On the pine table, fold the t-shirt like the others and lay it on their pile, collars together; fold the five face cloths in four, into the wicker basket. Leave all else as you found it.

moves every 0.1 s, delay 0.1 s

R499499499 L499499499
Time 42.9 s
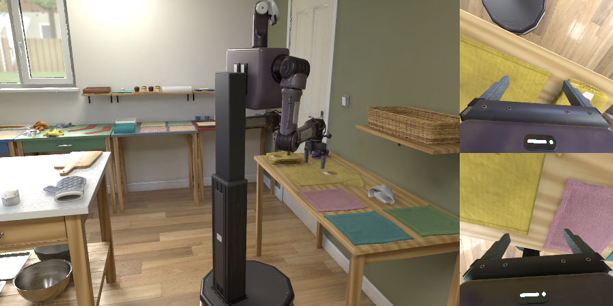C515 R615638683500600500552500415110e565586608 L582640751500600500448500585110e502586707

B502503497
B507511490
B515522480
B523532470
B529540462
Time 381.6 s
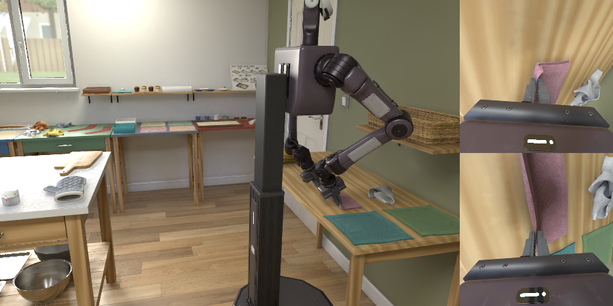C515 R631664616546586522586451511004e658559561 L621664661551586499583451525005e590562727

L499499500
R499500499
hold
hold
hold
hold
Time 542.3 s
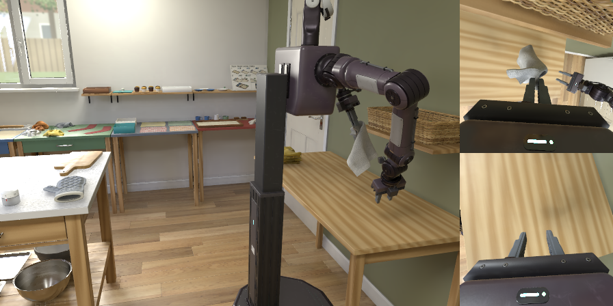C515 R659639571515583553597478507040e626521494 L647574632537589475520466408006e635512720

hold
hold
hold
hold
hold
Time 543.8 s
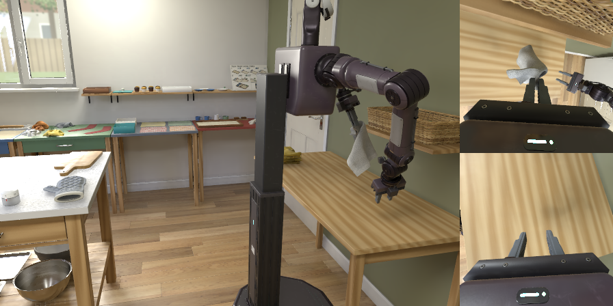C515 R659639571515583553597478507040e626521494 L647574632537589475520466408006e635512720

hold
hold
hold
hold
hold
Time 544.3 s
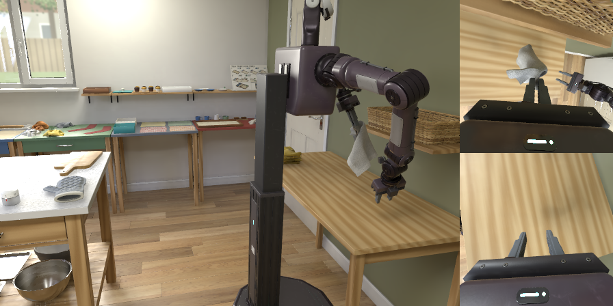C515 R659639571515583553597478507040e626521494 L647574632537589475520466408006e635512720

hold
L498503494e505495494
Re501500500 L498507486499500500500e512489487
L499513477499501501500e516486477
L499519471499501501500e519487469
L499521471e517491468
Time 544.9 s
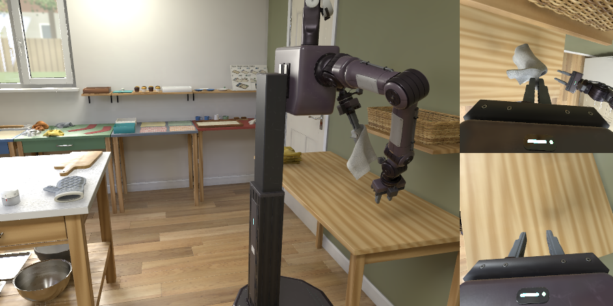C515 R659640571515583553597478507040e626521494 L647578626536590474519465408006e639509714

L496523475498500501500e514506474
L494524481e509516482
Re502500501 L493524486498501501500e506519488
L491526492498501501500
L490525496498501501500
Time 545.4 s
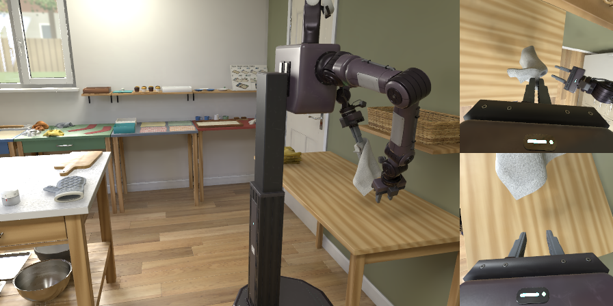C515 R659639571515583553597478507040e627520494 L645591613534590472519464409006e646511700

L489524501498501501500e494526508
L486527508e491527514
L485526515499500501500
L486523520499501501500
L488520524499501501500
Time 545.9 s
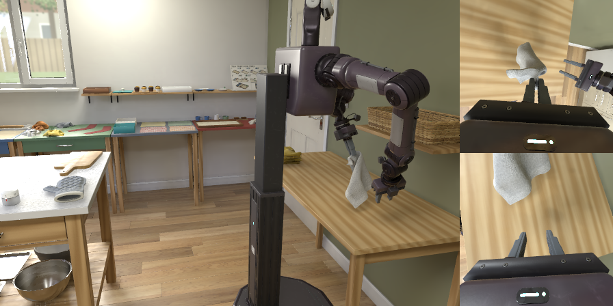C515 R659639571515583553597478507040e626521493 L640606615532590469519462409006e643524705

L489516527498500501500
L488514529498500501500
L489513530498501501500
L490513530498501501500
L490514529498501501500e458502536
